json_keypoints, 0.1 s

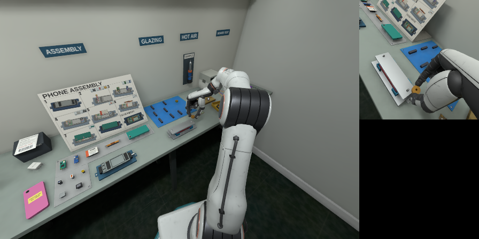R 607 -136 73, -16 15 -98, 67 75 0, 9, tips 21 45 176, 22 87 178, 10 63 91, -14 60 82, -31 58 74. Camera 23 131 581, 73 -22 -65, -29 -96 0
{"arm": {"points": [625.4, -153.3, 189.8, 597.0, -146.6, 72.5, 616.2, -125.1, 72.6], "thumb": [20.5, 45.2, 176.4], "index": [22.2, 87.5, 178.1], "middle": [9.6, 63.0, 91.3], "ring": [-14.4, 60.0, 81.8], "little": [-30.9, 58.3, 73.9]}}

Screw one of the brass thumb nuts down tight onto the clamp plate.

{"arm": {"points": [622.3, -150.2, 188.8, 596.8, -140.2, 71.5, 610.2, -125.3, 71.6], "thumb": [20.7, 50.0, 175.6], "index": [22.9, 82.2, 176.8], "middle": [8.6, 62.7, 92.5], "ring": [-14.6, 60.3, 81.9], "little": [-30.4, 58.1, 74.7]}}
